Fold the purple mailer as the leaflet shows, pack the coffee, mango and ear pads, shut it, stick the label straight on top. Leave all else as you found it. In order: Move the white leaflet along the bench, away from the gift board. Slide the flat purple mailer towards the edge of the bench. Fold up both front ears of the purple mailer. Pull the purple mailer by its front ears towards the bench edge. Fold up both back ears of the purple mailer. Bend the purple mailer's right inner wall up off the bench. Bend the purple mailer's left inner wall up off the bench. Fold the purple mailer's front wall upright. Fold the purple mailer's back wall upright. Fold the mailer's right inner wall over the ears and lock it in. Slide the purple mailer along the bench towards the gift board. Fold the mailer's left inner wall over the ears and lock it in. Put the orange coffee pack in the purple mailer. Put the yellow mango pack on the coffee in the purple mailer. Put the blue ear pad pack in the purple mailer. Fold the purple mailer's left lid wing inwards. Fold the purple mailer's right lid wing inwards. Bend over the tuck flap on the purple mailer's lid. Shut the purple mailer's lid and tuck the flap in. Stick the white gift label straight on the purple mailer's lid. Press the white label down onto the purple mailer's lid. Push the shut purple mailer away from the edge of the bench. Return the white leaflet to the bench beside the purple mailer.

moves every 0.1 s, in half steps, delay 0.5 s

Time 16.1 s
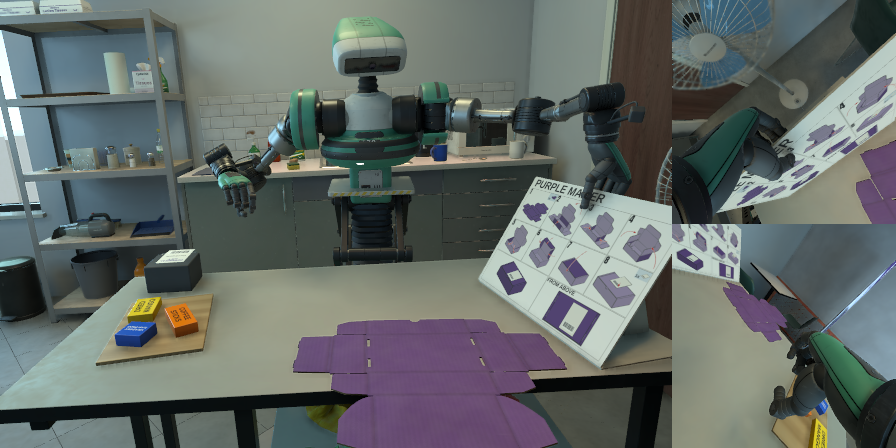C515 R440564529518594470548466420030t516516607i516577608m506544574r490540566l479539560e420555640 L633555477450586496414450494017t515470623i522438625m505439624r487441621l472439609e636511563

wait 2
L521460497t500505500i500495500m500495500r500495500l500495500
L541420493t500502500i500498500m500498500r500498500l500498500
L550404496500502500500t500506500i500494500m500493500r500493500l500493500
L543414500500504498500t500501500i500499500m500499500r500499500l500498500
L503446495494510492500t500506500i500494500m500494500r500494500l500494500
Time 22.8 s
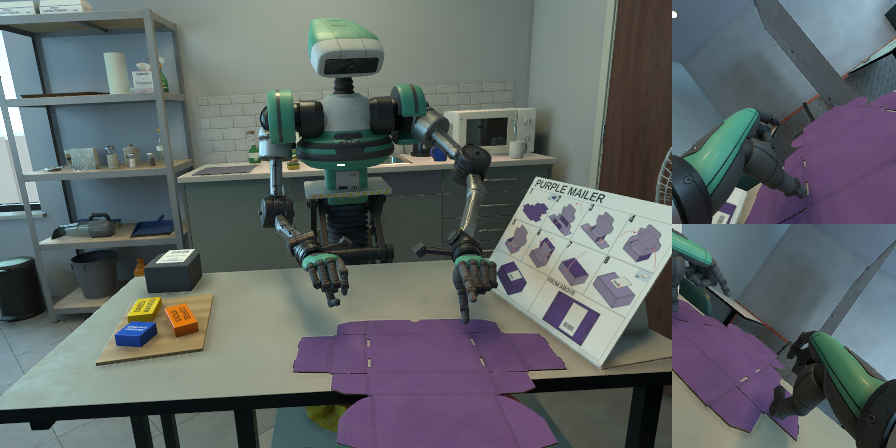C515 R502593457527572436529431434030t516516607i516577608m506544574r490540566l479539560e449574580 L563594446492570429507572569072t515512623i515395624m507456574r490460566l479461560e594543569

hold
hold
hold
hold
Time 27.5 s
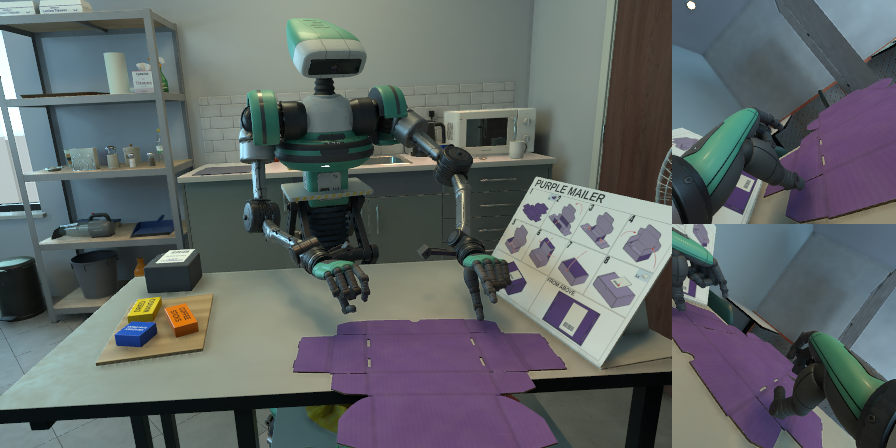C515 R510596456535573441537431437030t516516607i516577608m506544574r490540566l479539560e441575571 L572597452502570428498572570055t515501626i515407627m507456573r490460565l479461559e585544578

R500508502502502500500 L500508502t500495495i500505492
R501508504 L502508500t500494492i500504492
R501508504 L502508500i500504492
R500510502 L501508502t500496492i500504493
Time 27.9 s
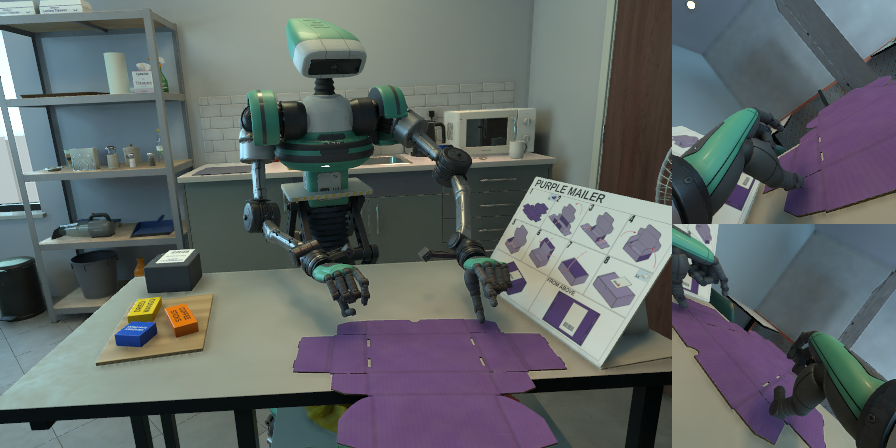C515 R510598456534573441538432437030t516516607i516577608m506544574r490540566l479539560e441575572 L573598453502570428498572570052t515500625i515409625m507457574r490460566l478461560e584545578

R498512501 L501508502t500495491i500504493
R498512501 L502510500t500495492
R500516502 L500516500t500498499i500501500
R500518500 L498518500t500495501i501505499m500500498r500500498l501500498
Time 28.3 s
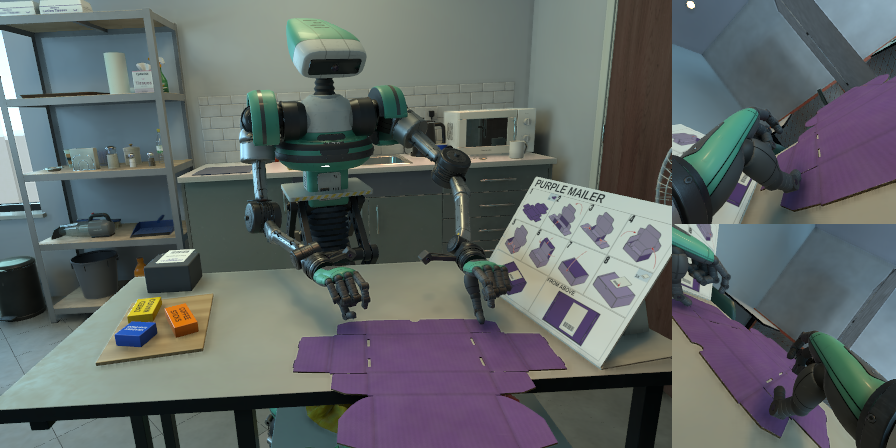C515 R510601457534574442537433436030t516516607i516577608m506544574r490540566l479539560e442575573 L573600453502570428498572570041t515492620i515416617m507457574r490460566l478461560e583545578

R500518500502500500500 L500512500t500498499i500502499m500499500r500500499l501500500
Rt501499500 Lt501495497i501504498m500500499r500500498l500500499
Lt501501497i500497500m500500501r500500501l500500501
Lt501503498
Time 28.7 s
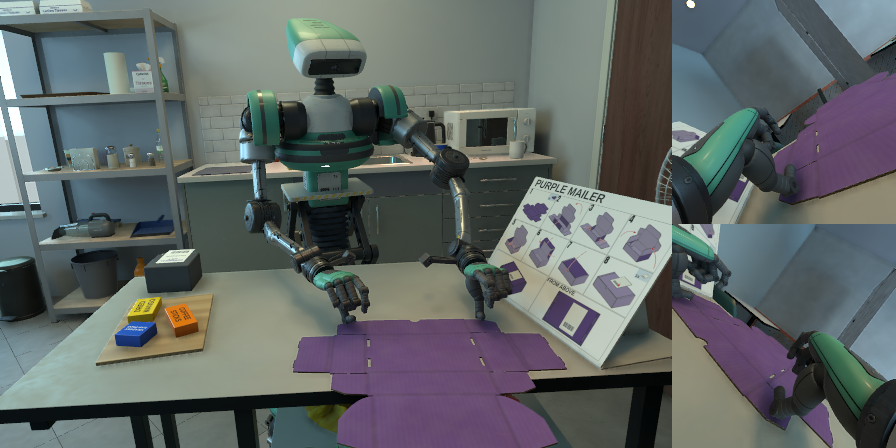C515 R509603457534574442537433436030t516516607i516577608m506544574r490540566l479539560e441575573 L573602453502570428498572570032t515486609i516422608m507457574r490460566l478461560e582546577

R500516500t501497501 L498508500
R498516510502498500500 L493510513t501504499
R493516519503496503500t501496500 L490510526
R492516527505494503500 L489508536t501506499
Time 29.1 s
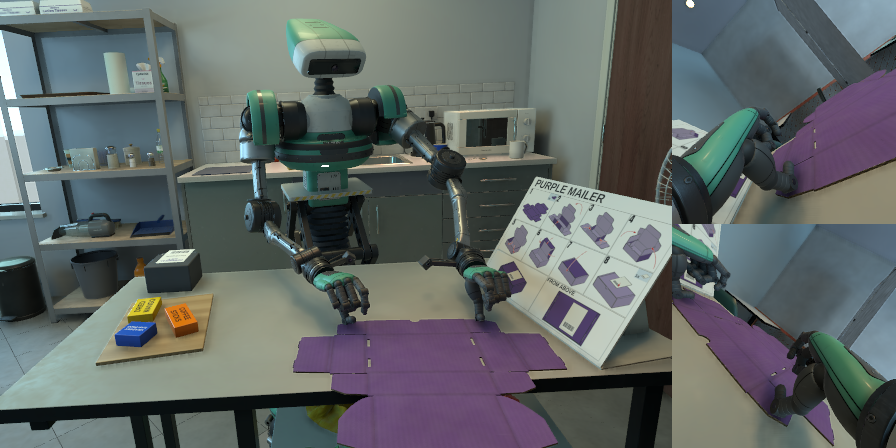C515 R509604458534575442538433436028t515518607i516577608m506544574r490540566l479539560e442575572 L573604454502570428498572570026t515482608i516425607m507456573r490460565l479461559e580546577

R491516531505494503500t501492500 L486508540
R491516531505494503500t501491500 L486510540t501508500
R491516529506494501500t501491500 L487510536
R493516519t501491500 L492510523t502509499
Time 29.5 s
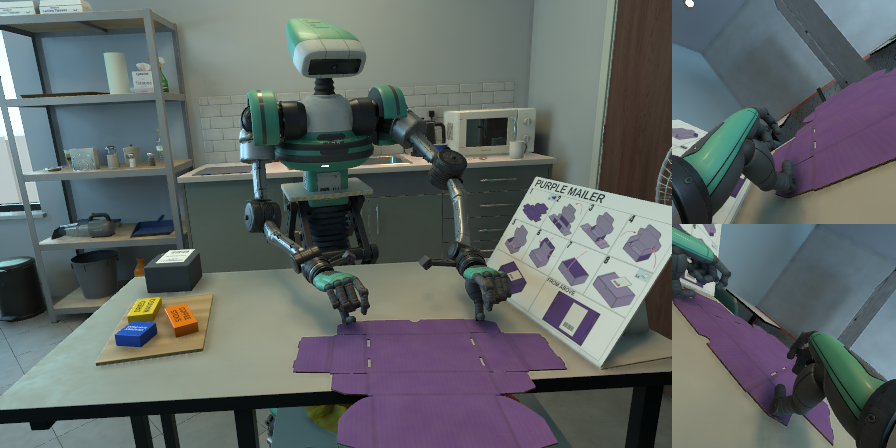C515 R509604458533575443538434435026t516520607i516577608m506544574r490540566l479539560e441575573 L573604454502570429498572570026t515481606i516422607m507457574r490460566l479461560e581547577

R496516507502500500500t501491500 L498512510t501508499
Rt501492499
Rt500493499
Rt500494498
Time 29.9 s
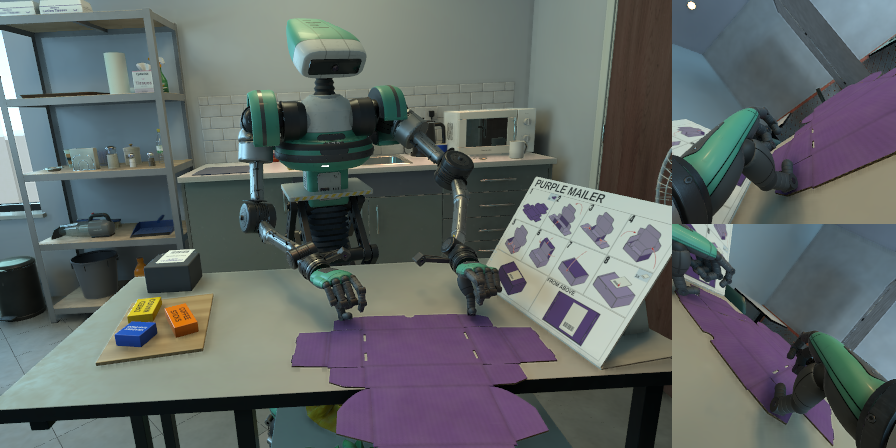C515 R507605464533578447543438434026t516519607i516577608m506544574r490540566l479539560e436576576 L570604462502570428498572570027t515481607i516422607m507457574r490460566l479461560e588548584

Rt500495498
L500508500t501503498
L500496500
Rt500495498 L501486496t500502498
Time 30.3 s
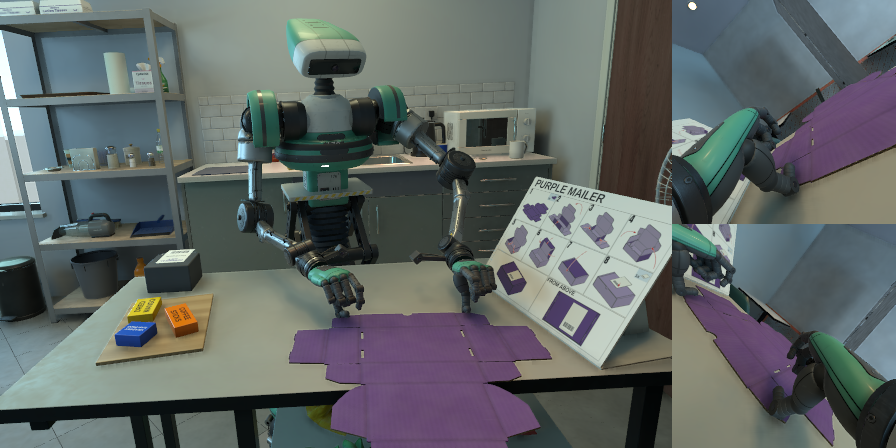C515 R506605466533580449544440434031t517515608i516577608m506544574r490540566l479539560e435576577 L569604464502570429498571570032t516486608i516422607m507457574r490460566l479461560e589549587

L504484474t500501498
Rt500496497 L505492454t499498499
Rt500497497 L503504464
L502512484
L500516498
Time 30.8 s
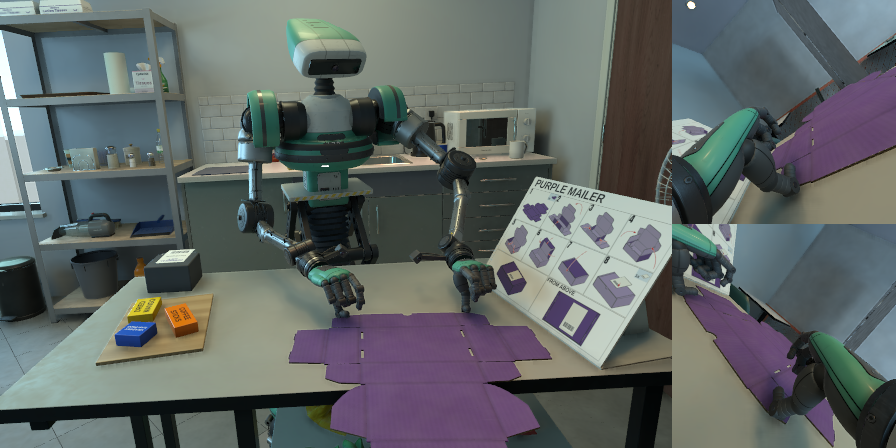C515 R507605466533580450544440433031t516515608i516577608m506544574r490540566l479539560e435577577 L569603465501570429498571570032t517487608i516422607m507457574r490460566l479461560e590549587

R499514504498498500500 L499516504
R493516519501494502500 L492514523e515502514
R488518534507490506500 L487514546e533502535
R484520548511488507500 L481514561504500499500
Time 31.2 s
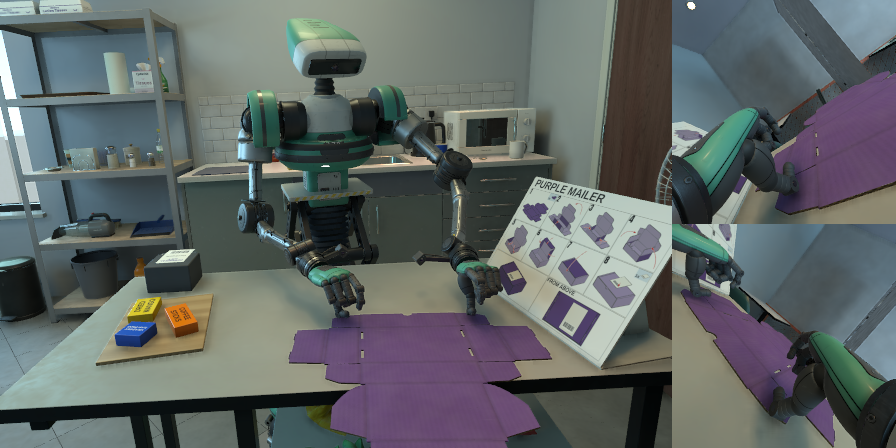C515 R507605466533580450544440433031t516515607i516577608m506544574r490540566l479539560e435577577 L570603458502570428498572570030t516484607i516422607m507457574r490460566l479461560e586548582

R484520552511486507500 L480514565508500500500t501506500
R484520552511486507500 L480514565510502500500t501508501
R484516550509488506500 L479516563514504501500t501509501
R484514548509488506500t502496498 L479518563516508500500t501510500e534482531
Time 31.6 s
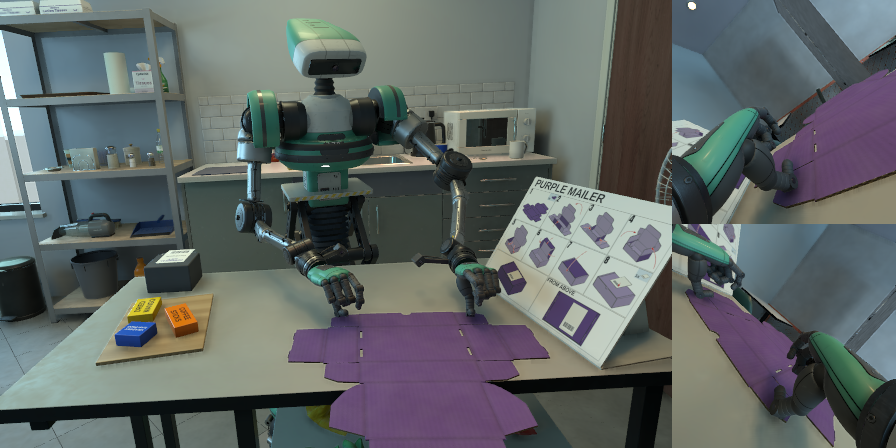C515 R506605468533581452547441434029t515517607i516577608m506544574r490540566l479539560e433577577 L569604461502570428498572570026t515480606i516422607m507457574r490460566l479461560e586548583

R484514550509488506500 L477520562516512500500t501510500e533478526
R484514550510488509500 L477520562516516500500t501510500
R484514548510488509500 L477520562516518500500
R485514546509488506500 L477520562517518498500t501510499
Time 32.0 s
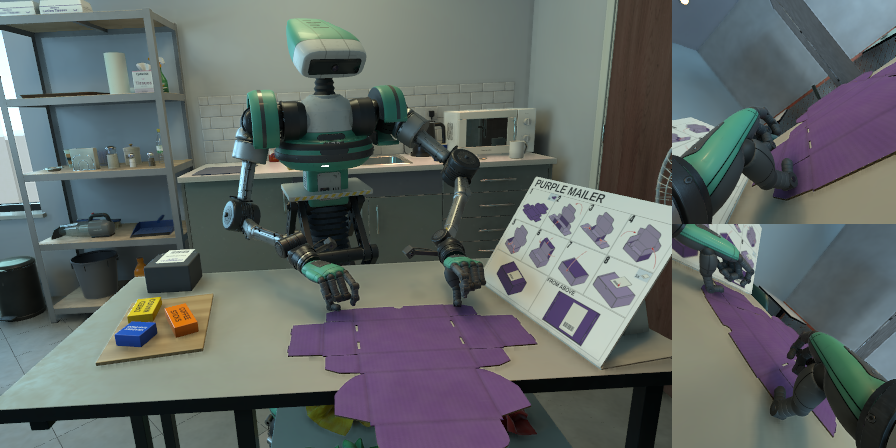C515 R502607479532586461556449434030t515516607i516577608m506544574r490540566l479539560e424576580 L565605474501574433498567574025t516479607i516422607m507457574r490460566l479461560e594548592

R484514548508488508500 L476520564517518498500
R484512550508488508500 L474520564515516497500
R484512550508488508500 L474520564515516499500
R484510548508490508500 L475518562515516499500t502506498e517476514
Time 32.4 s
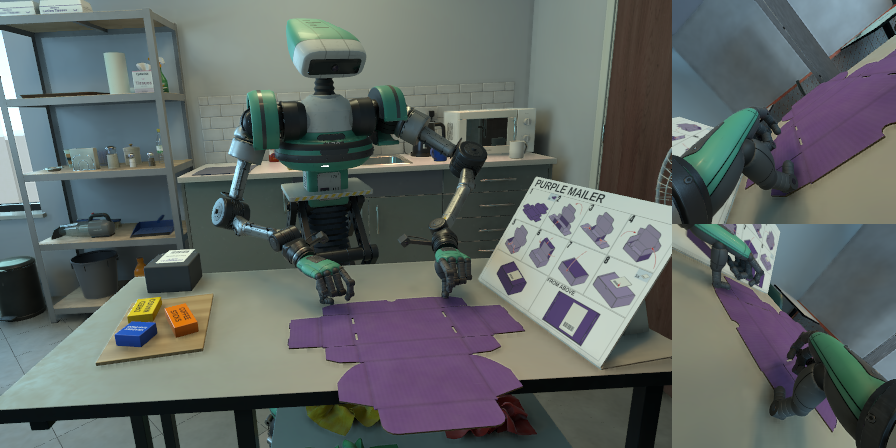C515 R499609489530591469564457436030t516515607i516577608m506544574r490540566l479539560e415574582 L561606486496582442506558582028t516482608i516422607m507457574r490460566l479461560e601543597

R484510548508490508500t502497498 L475516562515518497500
R484510548508490508500 L475516562515518495500t503503497
R484510548506490508500 L477514562515516495500t503502497
R484510548506492508500t502496498 L474514564515516497500
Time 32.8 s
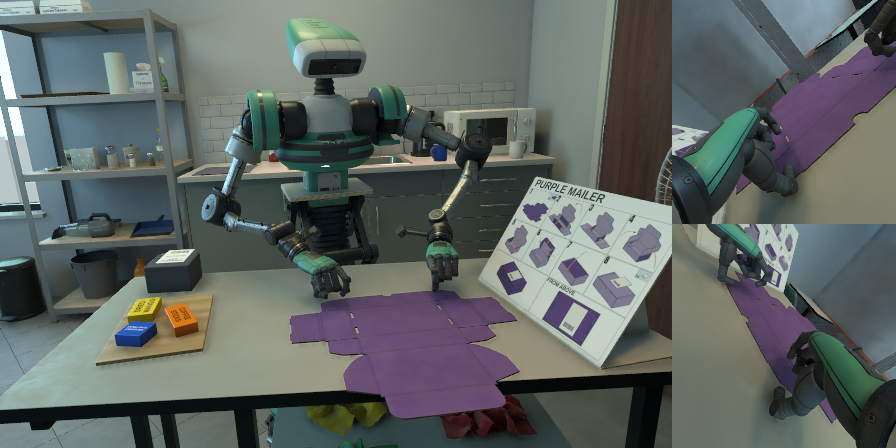C515 R495610499526594477572465440030t516515607i516577608m506544574r490540566l479539560e408571584 L555608499492588454517547587032t515486608i516422607m507457574r490460566l479461560e607537602

R484508548507494506500 L474512564515516497500t503503497
R483508545505496503500e479490528 L474512564514516495500
R483508545503498503500 L477512562514514495500t503503498
R483508547t501496498 L476510564511510496500t503504498
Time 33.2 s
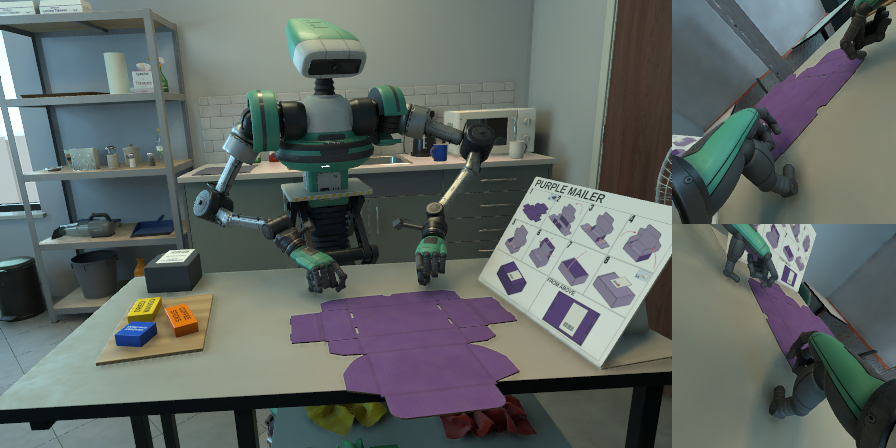C515 R492611509521596484578473443029t516516607i516577608m506544574r490540566l479539560e401568586 L550610511489593465529536588032t515486607i516422607m507457574r490460566l479461560e610531604

R482506549 L476508564507504498500e506494516
R480506549502502500500 L478506567504502499500
R483506545500504500500t501495498 L479506561
R489506528 L486506540
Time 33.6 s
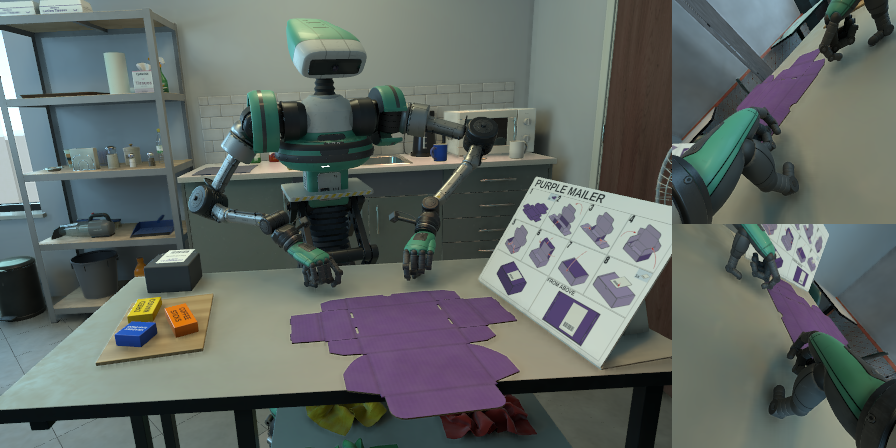C515 R488611518518598488581478446029t517516607i516577608m506544574r490540566l479539560e396566590 L545611524490596476540526588030t516484607i516422607m507457574r490460566l479461560e613525605

Lt501504498
L499506506
hold
Rt500496498
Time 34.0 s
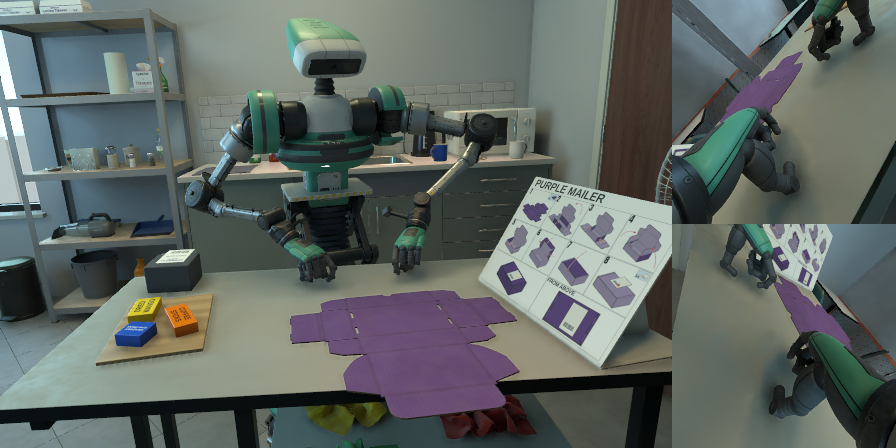C515 R484611528517598488581479445029t516516607i516577608m506544574r490540566l479539560e392563598 L541612537491598481544521587030t517484607i516422607m507457574r490460566l479461560e614523607

hold
Lt501504498
Lt500504498e498518516
Le499530531
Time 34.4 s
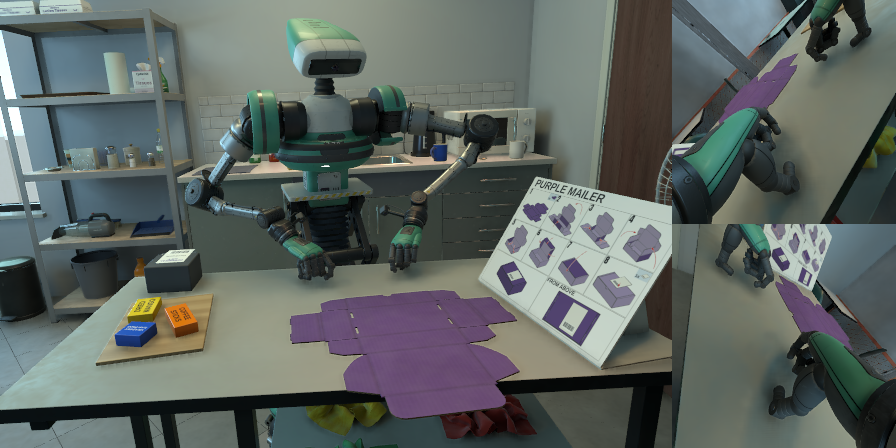C515 R484611530517598488580479444030t516516607i516577608m506544574r490540566l479539560e390561601 L540612540491598481544521587030t517484607i516422607m507457574r490460566l479461560e614523610

L499506504e497534536
Le496534536
Le494534535
Le492532535
Le490532535
Le490532535
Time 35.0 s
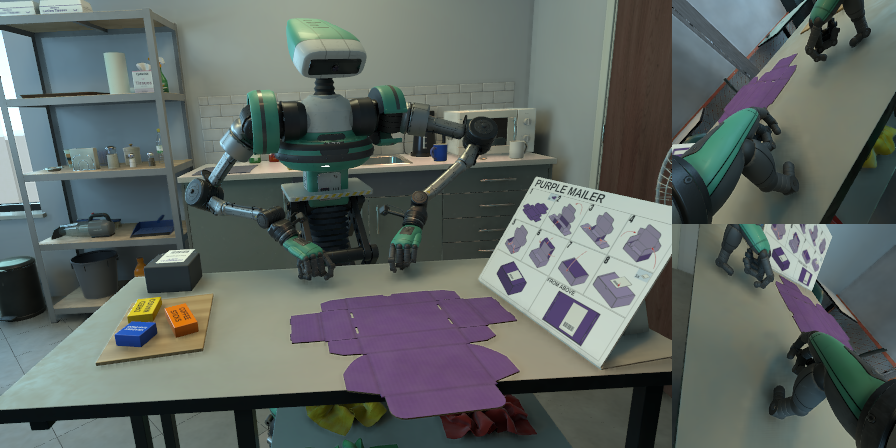C515 R484611530517598488580479444030t516516607i516577608m506544574r490540566l479539560e390562601 L539612540491598481544521587030t516484607i516422607m507457574r490460566l479461560e614526613

L500506502e488534534
Le486534534
Le483534535
Le481534537
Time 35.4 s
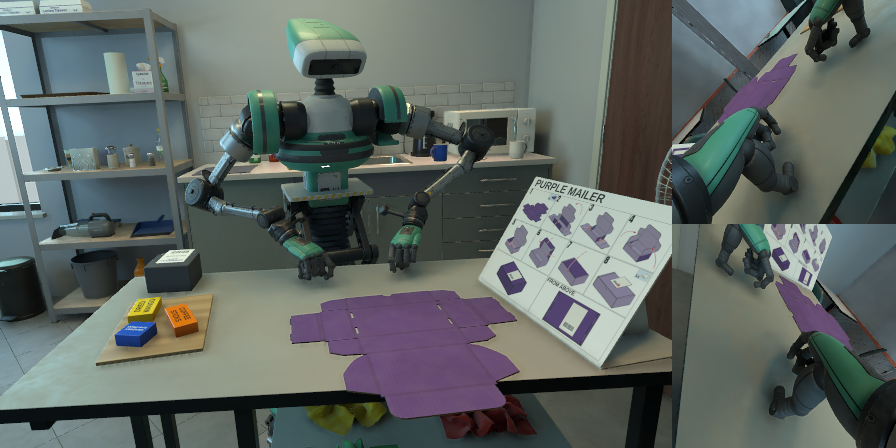C515 R484611530517598488580479444030t516516607i516577608m506544574r490540566l479539560e390561601 L539612541491598481544521587030t516484607i516422607m507457574r490460566l479461560e613532619

L500504502500498502500e479534536
Le475538537
Le470540540
Le466542541
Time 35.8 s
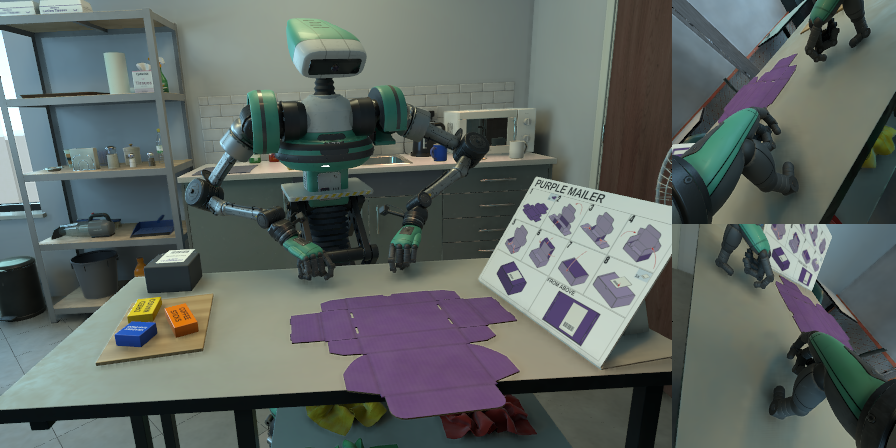C515 R484611530517598488580479444030t516516607i516577608m506544574r490540566l479539560e390561601 L540612541491598482544521587030t516484607i516422607m507457574r490460566l479461560e611539626

Lt502504498e460544540
L500504500e453546540
Le445546542
Le453536534
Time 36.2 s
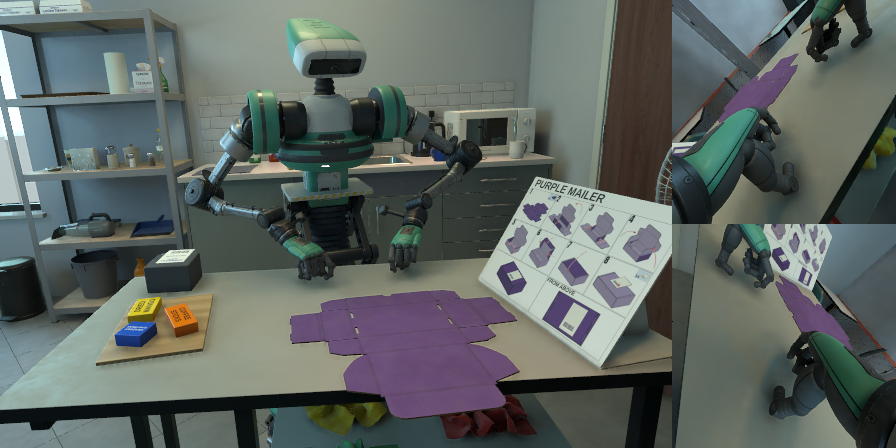C515 R484611530517598488580479444030t516516607i516577608m506544574r490540566l479539560e390562601 L540612541491598482543521588030t516484607i516422607m507457574r490460566l479461560e607546633

Lt501503498
Rt500496499
hold
Lt500503498
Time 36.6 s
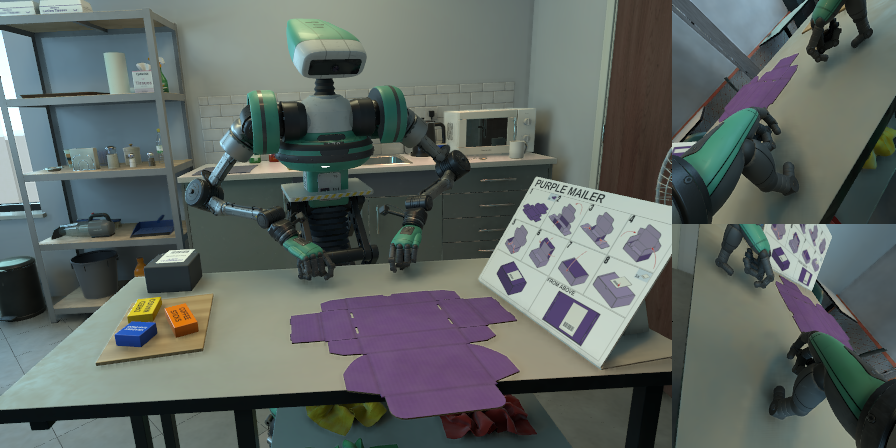C515 R484611530517598488580479444030t516516607i516577608m506544574r490540566l479539560e390562601 L540612540491598482543521588030t516485607i516422607m507457574r490460566l479461560e599554641

R498504500 L500502502
R498486489502498500500 L506484491500506500500
R502466474501494502500 L516464475500512498500
R507466452501490502500t500500499 L530464452502518499500t500500499
R510480434501488502500t500502499 L541482434503524497500
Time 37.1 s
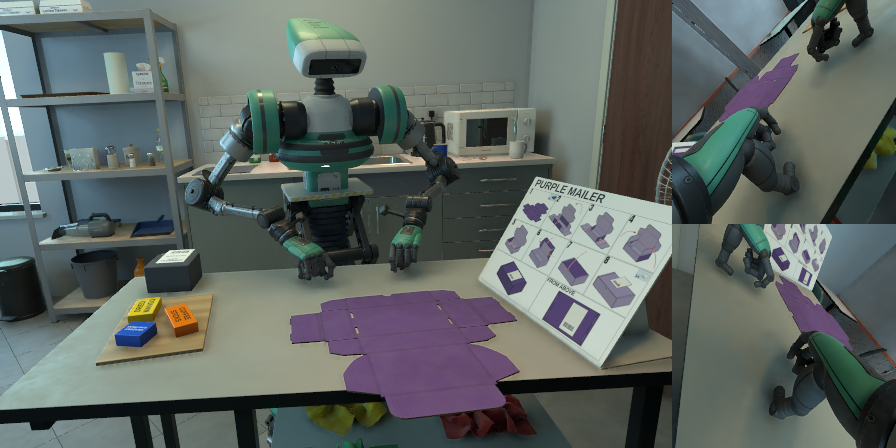C515 R484611530517598488580479444030t516515607i516577608m506544574r490540566l479539560e390562601 L540612540491598482543521588030t517485607i516422607m507457574r490460566l479461560e593559644

R509488426503486503500 L549490423503526497500t499499500e519488420
R510490424503486505500 L552490422503526497500e504496423
R507490426501486504500 L549488425503526497500
R509490428501486502500 L547488425503528497500
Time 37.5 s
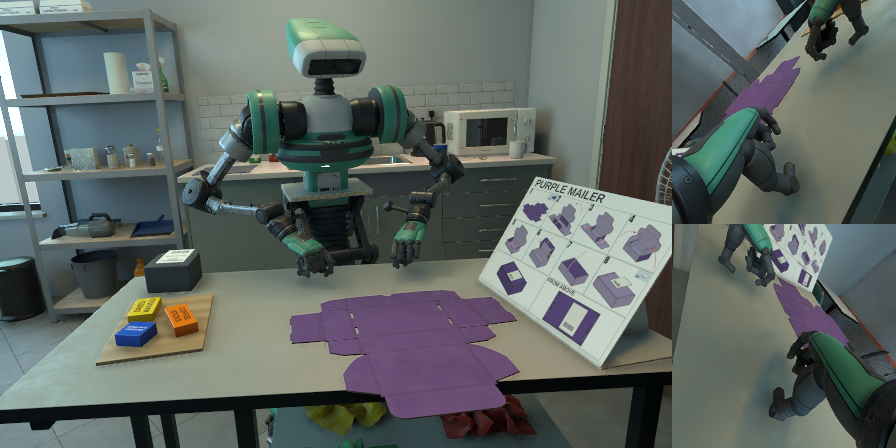C515 R484607526516598489582480446032t516514607i516577608m506544574r490540566l479539560e390561597 L542607537491598483548520585031t517485607i516422607m507457574r490460566l479461560e596557641

R509492428503486503500 L547492425505528497500
R509492426503486505500 L547490423503526497500
R509492426501486504500 L547490425503526497500
R508490430501486504500 L546492429503526497500
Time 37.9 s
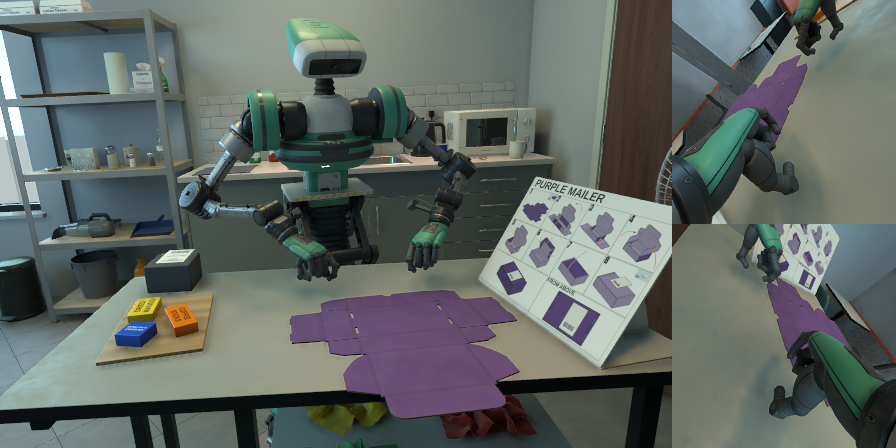C515 R486604511514599493588484455030t516516607i516577608m506544574r490540566l479539560e393562581 L553605521490599487564516575030t516484607i516422607m507457574r490460566l479461560e601554625

R507492454 L532494454501516496500
L512498484
L501500502500500498500
hold
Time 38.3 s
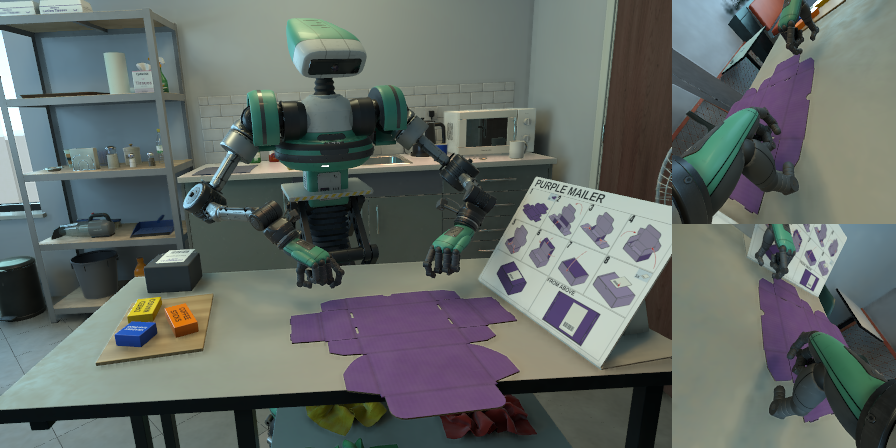C515 R488603495511599496593488465030t516516607i516577608m506544574r490540566l479539560e401561566 L563603505490599492578513561030t516484607i516422607m507457574r490460566l479461560e597553606

hold
hold
hold
hold
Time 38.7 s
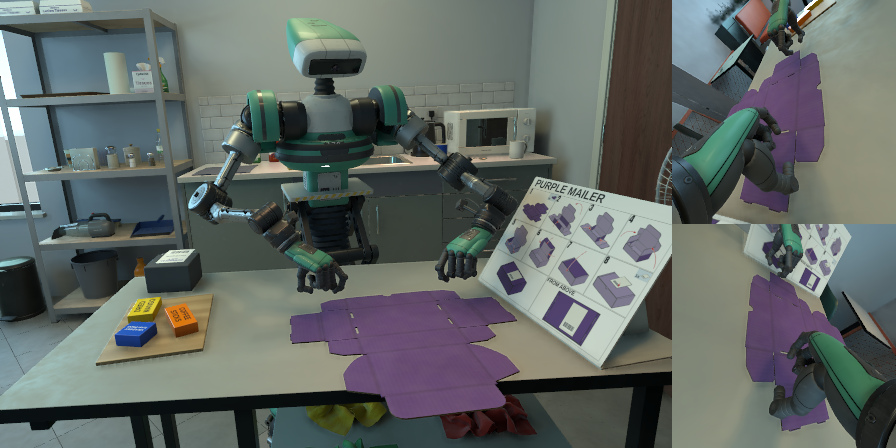C515 R490602487510599497595490469030t516516607i516577608m506544574r490540566l479539560e408560558 L568602496491599494584511553030t516484607i516422607m507457574r490460566l479461560e592550592

R504520501500498500500 L499524498
R508542502 L497548495
R508546500 L495550495
R502538499 L499538498
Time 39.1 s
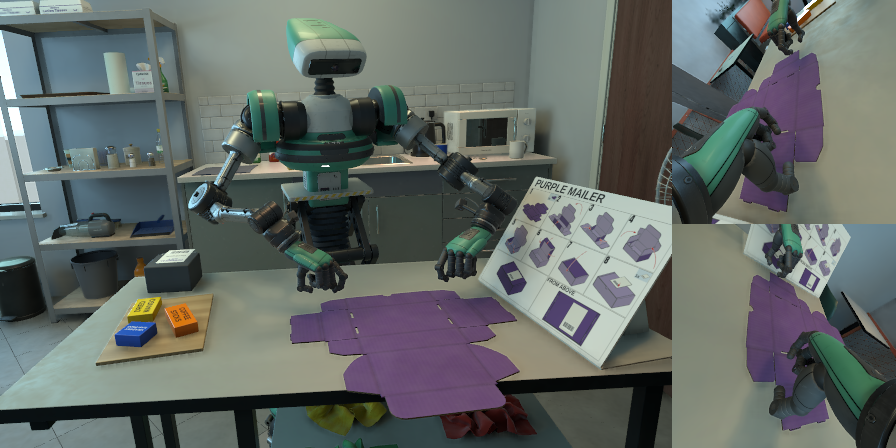C515 R490602487510599497595490469030t516516607i516577608m506544574r490540566l479539560e408560558 L568602497491599494584511553030t516484607i516422607m507457574r490460566l479461560e592550592

R500522502 L500522502
hold
hold
L500498500
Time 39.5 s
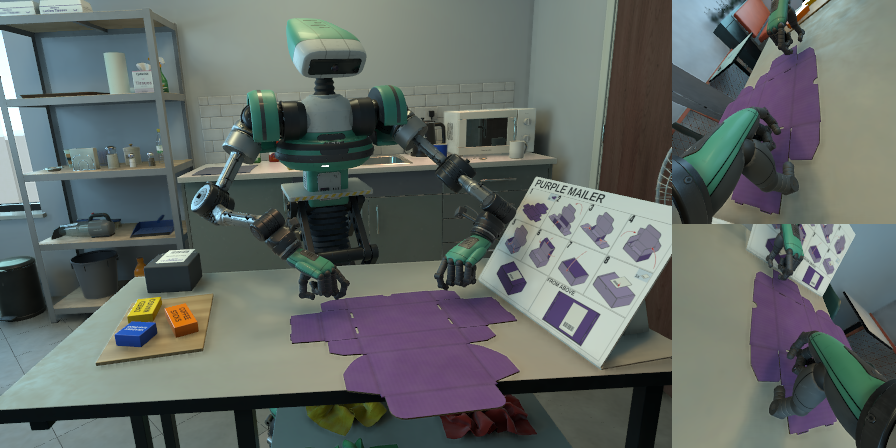C515 R491607487510599497595490470030t516516607i516577608m506544574r490540566l479539560e409561559 L568608496491599495584511553030t516484607i516422607m507457574r490460566l479461560e590551591

hold
R500500500 L500500500
R500502500 L500502500
hold
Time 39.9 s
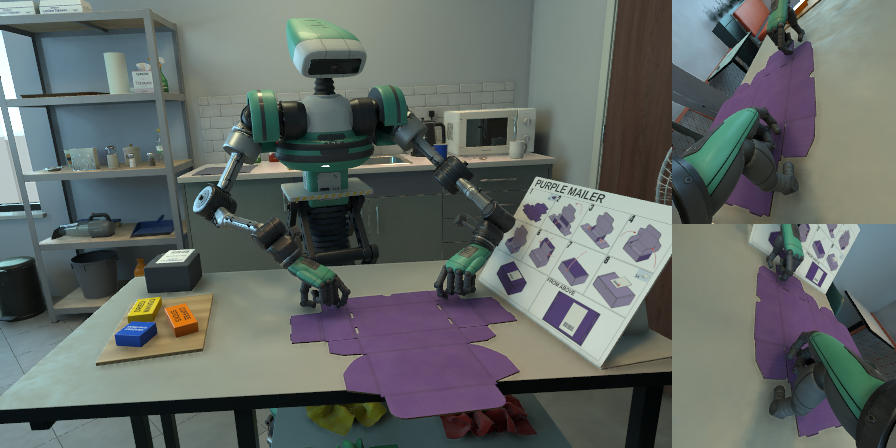C515 R491611487510599497595490470030t516516607i516577608m506544574r490540566l479539560e411562559 L568612496491599494584511553030t516484607i516422607m507457574r490460566l479461560e588553590

R502502500 L500502500
R500502500 L500502500
R500502500 L498504500
hold
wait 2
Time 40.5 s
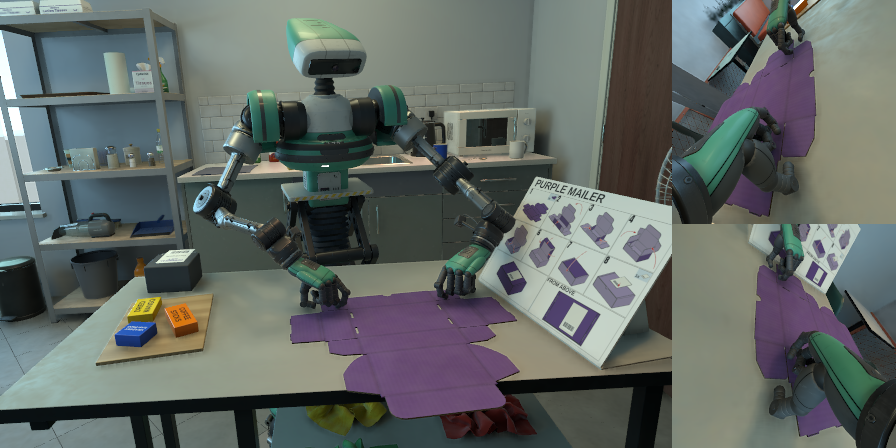C515 R491612487510599497595490470030t516516607i516577608m506544574r490540566l479539560e411562559 L568613496491599494584510553030t516484607i516422607m507457574r490460566l479461560e588553590

R500502500 L500502500
R500504500
hold
Lt500501500
R500504498
hold
R500504500
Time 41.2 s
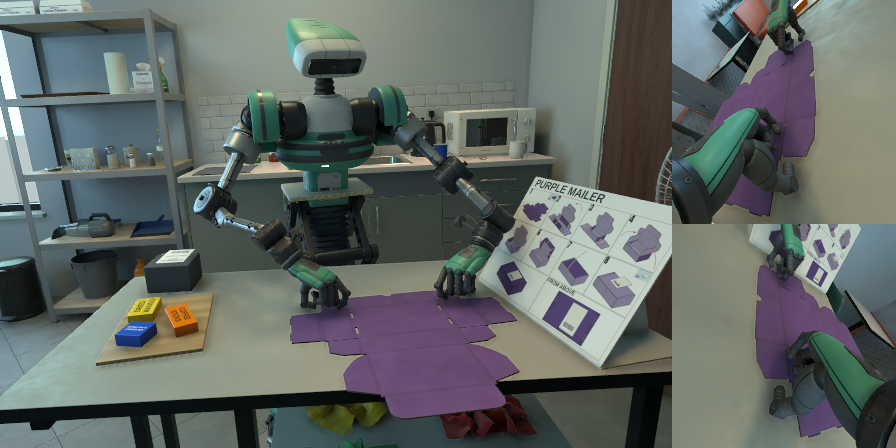C515 R491612488510599497595490470029t516516607i516577608m506544574r490540566l479539560e411562559 L568613496491599494584510553030t516484607i516422607m507457574r490460566l479461560e588553590

hold
R504504501t500499500 L496502499
R508504502 L492502500
R514504503500500498500 L486502499t501500500
R516504502 L486502499
R512504503 L488502497
L494502499
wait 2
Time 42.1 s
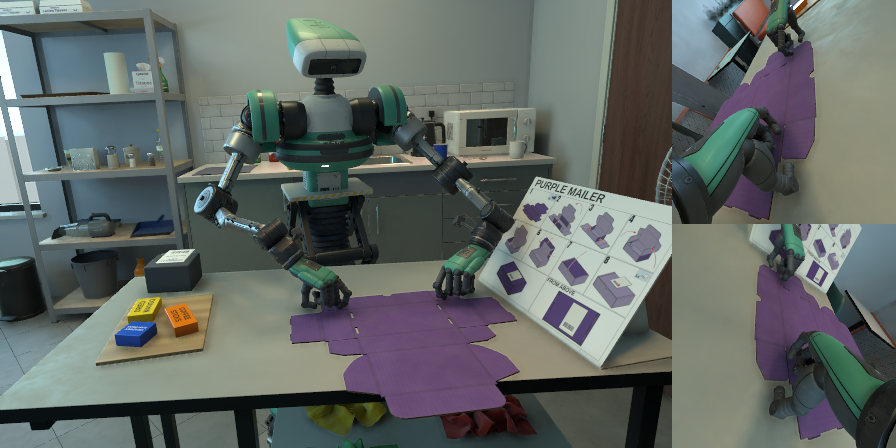C515 R492612487509599497595490470030t516516607i516577608m506544574r490540566l479539560e411562559 L567613496491599494584510553030t516484607i516422607m507457574r490460566l479461560e588553590

R506506501 L494502499
R510506502t501500500 L490504500
R510506502
L492504498t501498499
Rt502502500
hold
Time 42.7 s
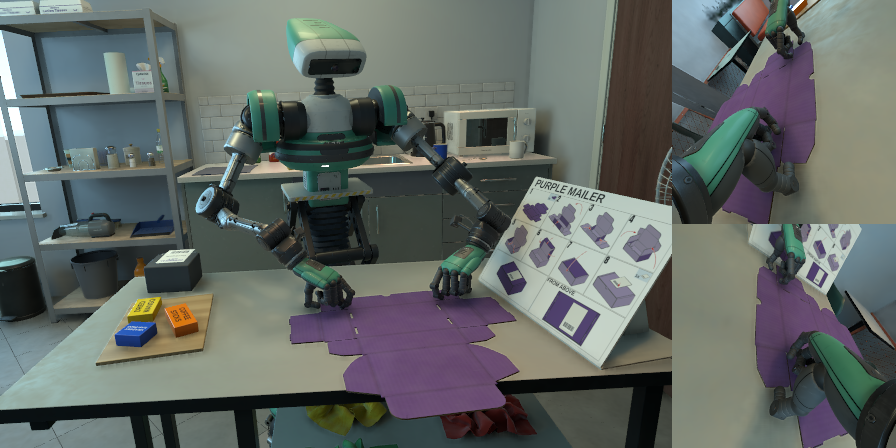C515 R493612488510599497595490470030t515516607i516577608m506544574r490540566l479539560e412563559 L565613496492599494584510553030t516485607i516422607m507457574r490460566l479461560e588553590

hold
R506502499t503503499 L494500499t502497499
R506496499t502502500i500499499 L496494499t502498499
R506488499t502503499i500500499 L494486499t501496500i500503500m500500499r500500499l500500499
R508478500499500498500t501501500 L492476498500498502500t501494499i500506499m500500497r500500497l500500497
R512466503499500496500t501504499i501497499m500500499r500500499 L488466499t501490498i501509498l501500497
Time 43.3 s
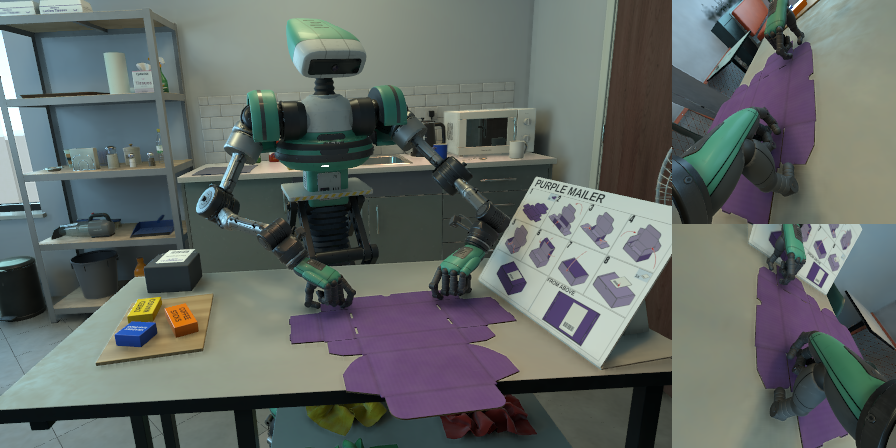C515 R494612488510599497595490470031t515514607i516577608m506544574r490540566l479539560e413563559 L565613496492600494584510553031t515485607i516422607m507457574r490460566l479461560e587553590

R517460506499500496500t501509499i501492499m500500497r500500497l500500498 L484460500497500503500t502487497i501509497m500500497r500500497
R525458508t502516496i502487496m500500497l500500497 L473460500t503483496i501510497m500500497r500500497l501499497
R533462508t503518495i502488496m500500497r500500497l501500497 L464464497t503487498i500504499m500500497r500500497
R543470508t503513497i501496499m500500497r500500497l501501497 L453472497t503494499i499497501m500500497r500500497l500500498
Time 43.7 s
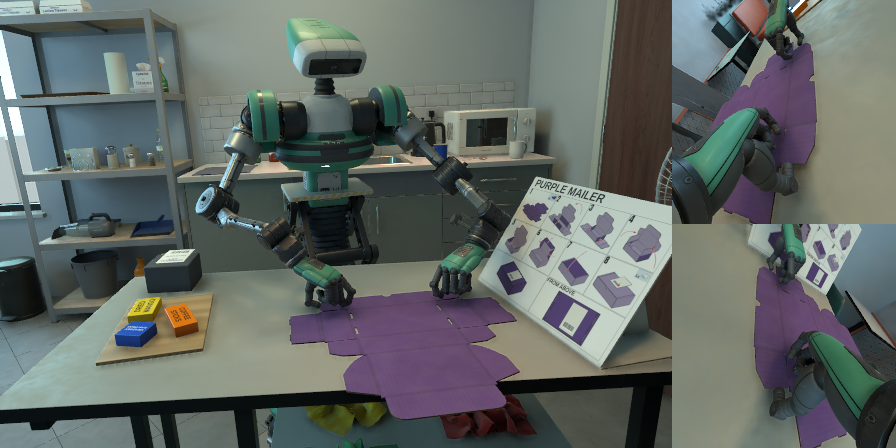C515 R494611487510599497595490470031t515515608i516577607m506544574r490540566l479539560e412562558 L565611496491599495584510553030t515485608i516424607m507457573r490460565l479461559e588553590

R552482508t502505500i499504502m500500497r500500497 L450484496t503496500i500500502m500500497r500500497l500500498
R554496507t502505500i500498502m500500497r500500497l500500498 L450496494t502495500i500503500m500500497r500499498l500499498
R553504509t501506500i500494500m500500497r500501498l500500498 L450502496t503495500i501506499m500499498
R549514510t501507499i501492498l500501498 L450512496t502494500i501506499r499498499
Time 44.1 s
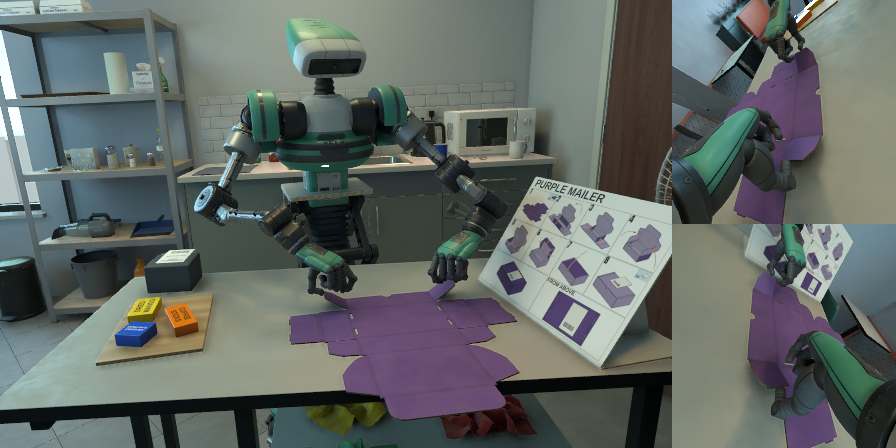C515 R497602488511599496595488470022t514518607i518566604m506544572r490540564l479539557e412561558 L562602496490599493584512553017t514478606i518435604m507457569r490460561l479460555e590552591

R543522508t501505500i501494499m500501498r499501498 L455520498t501496500
R535528506499500498500t500504500m500501498l500501499 L461528499500500502500t501494500i501505500m500499499r499499499l500499499
R530534505499500496500t500495503i499505504m500498506r500498505l501497504 L471532499497500503500t500505503i499496503m500502508r500503505l501502505
R522538503t499492504m500499508r500498505l501497505 L478538499497500503500t499507504r500502508l501502507
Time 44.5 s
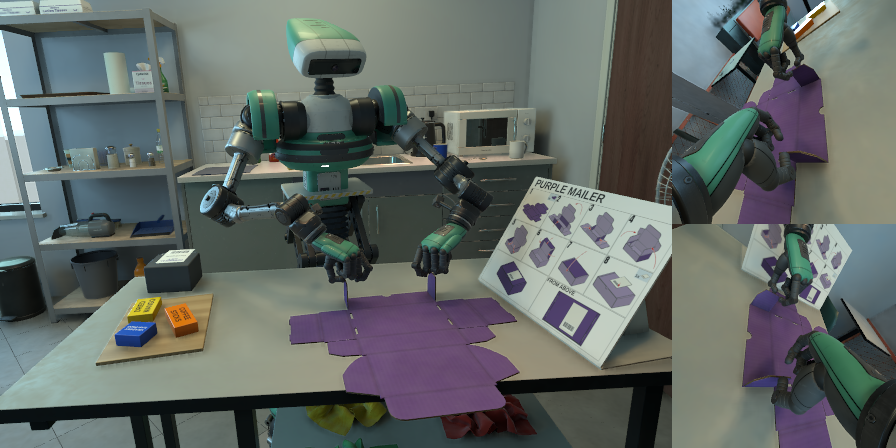C515 R507598490512599496595488470009t517530604i518564605m506544568r491540560l479540554e417562555 L552598495490599494584512553008t517469603i518436605m507456565r491459558l479460553e589552590

R516540504t499492504m500500507r500500503l500499506 L486540499t499509504m500501508
R508536502t499495503m500501504r500500502 L490536498m500499504l500500503
R506530501r500500502l500500501 L492528498t500503501m500499501
R505518503498500500500t500498501i500503500r500500502l500500501 L494516501i500498501m500499501r500500501
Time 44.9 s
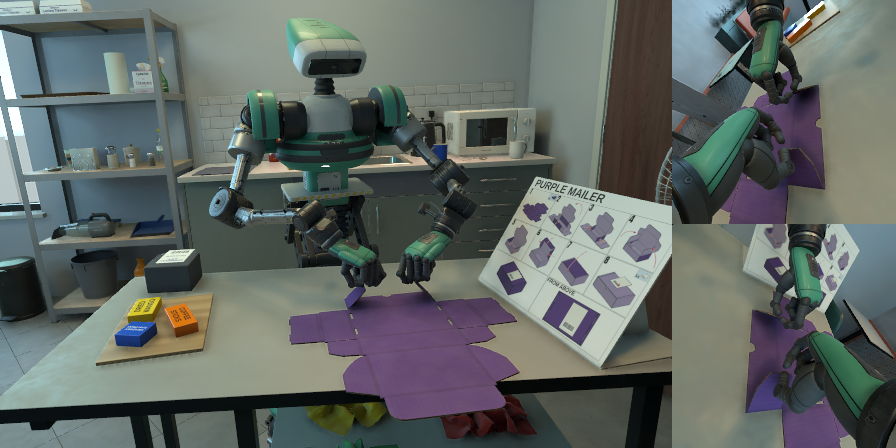C515 R516603492513599496595487470000t518537603i519557604m506544565r490541558l479541553e423563554 L543603494489599493584513553000t518463603i519442605m507455565r490458558l479459552e585555589

R503514503t500496502i499505501 L496512501t499503501i499495501
R502488499i499506501r500501501 L498488500i499494501
R497460497t501494503i499508500 L502460499t500505502i499493500
R486438497t500494502i499509500 L515436499t500506501i499492500e527478500
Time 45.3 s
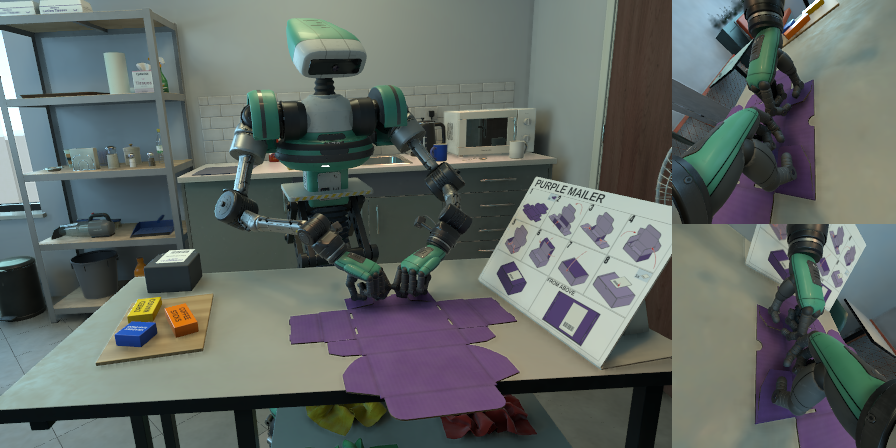C515 R518610492514599496594486470009t517529606i518561607m506543574r490540564l479539559e426565556 L540611494488599492583514553009t518472607i518438607m507457574r490460565l479461559e582557589

R472432497i499508500 L528432503i499493500e533474502
R452436493t499497499 L548436505
R441446490t500500498i500501500 L558446506t500500499i500499500
R461466493i500499500 L541466502i500501500
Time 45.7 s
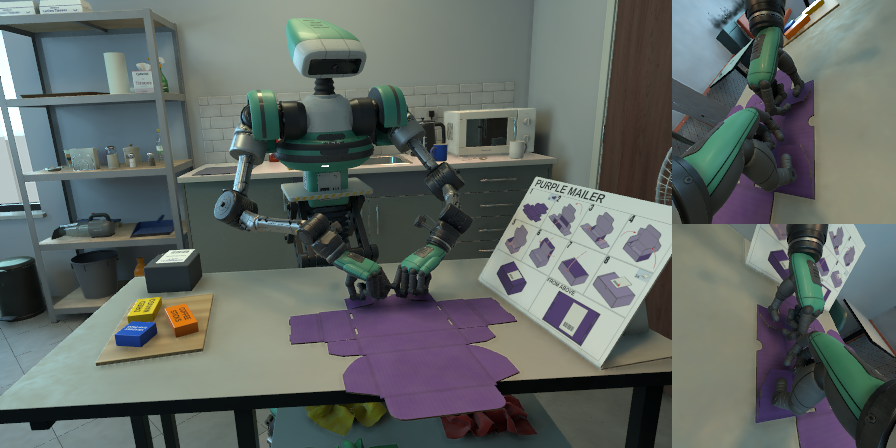C515 R518609492514599496594486470013t517526607i518564608m506543574r490540565l478539560e426565556 L541609494488599493583514553013t517474607i517435608m507456575r490460566l479461560e582557589

Ri500498500
R498498500
hold
L500498500
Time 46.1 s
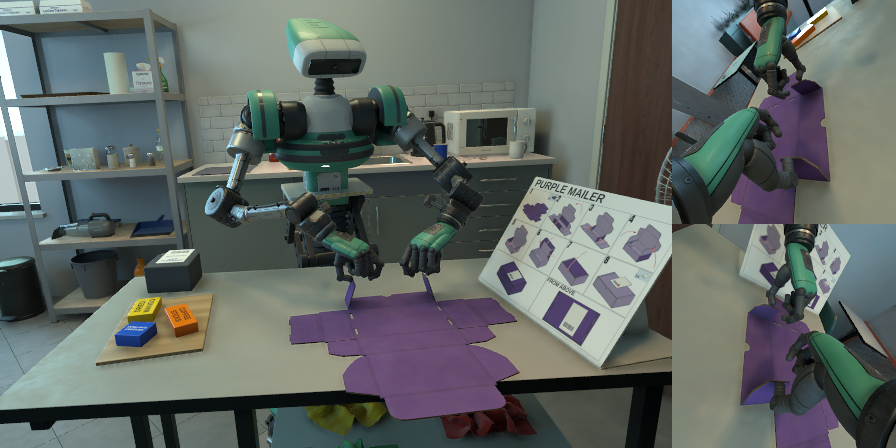C515 R510595491514599495594485470022t517521607i516573608m506543574r490540566l478539560e420563554 L548596495488599492584514553022t517479607i516427608m507456575r490460566l479461560e588553590

hold
hold
L500498500
hold
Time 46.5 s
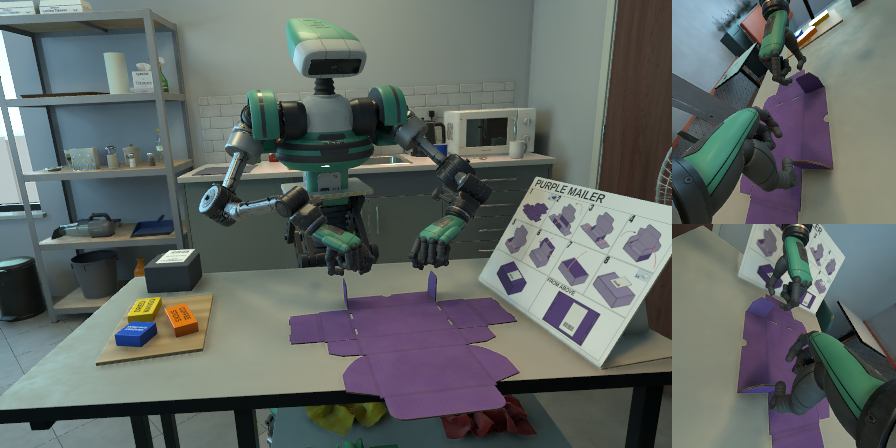C515 R507592490514599495594486470021t517522606i517571608m506543574r490540566l478539560e417561554 L552593495488599492584514553021t517478606i517428608m507456575r490460566l479461560e590551591

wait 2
R491510504501486504500i500499500 L507510506503512497500t500499500i500502500
R482520508502474509500t500504499i501496498m500500498r500500499l501500499 L516522512504526491500t500496499i501505498m500500498r500500499l500500499
R482526506504472509500t500504500i500497500m500500499r500500501l501500500 L516528512504530491500t500496500i500503500m499500500r500499500l501500500
R486530505502474507500t500504499i501496499r500500499l500500499 L510532511504528493500t501495499i501504499m500500499r500500499l500500499
R493534504501476504500t500500501i500499501m500500501r500500501l500500501 L505536505503522497500t500500501i500501501m500500501r500500501l500500501
